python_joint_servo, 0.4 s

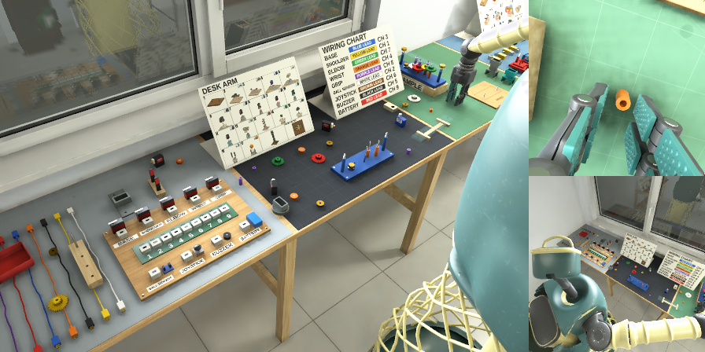R joints 99 33 28 58 -44 -51 -106, 904 -500 26, 0 0 -100, -94 -33 0, 29. Torso joints 704. Base. Camera -407 772 1017, 72 -22 -66, -29 -96 0
arm.servo_j([1.734, 0.581, 0.483, 1.010, -0.768, -0.884, -1.857])
arm.gripper.move(0.029)
torso.move(0.704)
base.move(0.000, 0.000, 0.000)

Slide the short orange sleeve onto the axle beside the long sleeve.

arm.servo_j([1.734, 0.581, 0.483, 1.011, -0.768, -0.884, -1.857])
arm.gripper.move(0.008)
